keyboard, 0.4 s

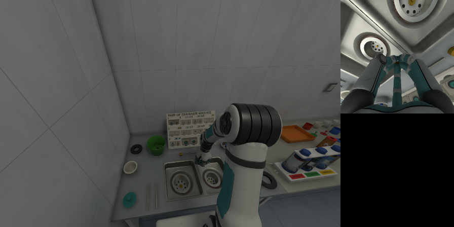R 220 749 466, -1 100 0, 7 0 100, 10, tips 0 -12 147, 13 -4 147, 8 11 147, -7 10 147, -14 -5 147. Base. Camera 1649, 0 57 82, 100 0 0

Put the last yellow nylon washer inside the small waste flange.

> d74 f22 s40 x10
